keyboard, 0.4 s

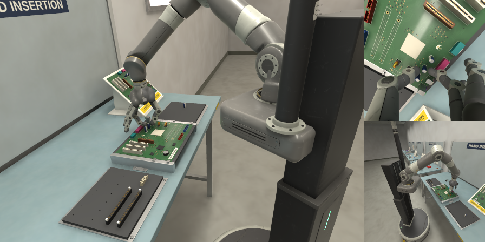R -189 499 1003, 6 100 0, -97 6 -22, 19, tips 0 -23 176, 30 102 173, 0 20 178, -30 106 171. Base. Camera 575, -3 45 89, 100 6 0

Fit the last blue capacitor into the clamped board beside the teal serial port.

> r2 index 0 8 -6 ring 0 10 -8
